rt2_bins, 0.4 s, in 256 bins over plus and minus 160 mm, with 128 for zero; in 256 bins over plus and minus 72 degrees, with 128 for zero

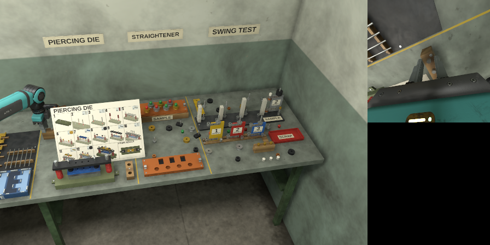R 751 -390 69, 0 0 -100, 99 -13 0, 28. Base. Camera -640 -883 1300, 73 -13 -67, -15 -99 3

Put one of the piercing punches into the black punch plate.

0 128 128 128 128 128 128 255 128 128 128
